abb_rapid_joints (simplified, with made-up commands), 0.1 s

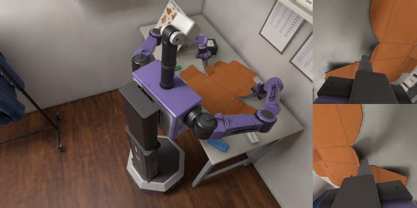R joints 87 36 80 59 -37 -85 37, 628 -204 44, -3 42 -91, 7 -91 -42, 0. L joints 87 41 81 74 -46 -77 52, 602 171 43, 3 -42 -91, 6 -91 42, 0. Torso joints 698. Base. Camera -363 -432 1086, 36 44 -82, 79 -62 1
T_ROB_R: MoveAbsJ [87.2,36.0,80.0,59.4,-36.6,-85.3,37.5], v10, fine, tool0;
T_ROB_R: g_MoveTo 0.0;
T_ROB_L: MoveAbsJ [86.7,41.0,81.5,74.4,-46.4,-76.8,52.4], v10, fine, tool0;
T_ROB_L: g_MoveTo 0.0;
Set_torso [698.1];
Set_base [0.0,0.0,0.0];

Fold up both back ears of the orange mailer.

T_ROB_R: MoveAbsJ [90.3,34.5,79.3,63.0,-36.4,-84.8,42.7], v200, fine, tool0;
T_ROB_R: g_MoveTo 0.5;
T_ROB_L: MoveAbsJ [88.4,37.7,83.0,74.7,-46.2,-78.4,57.4], v200, fine, tool0;
Set_base [0.1,0.0,0.0];
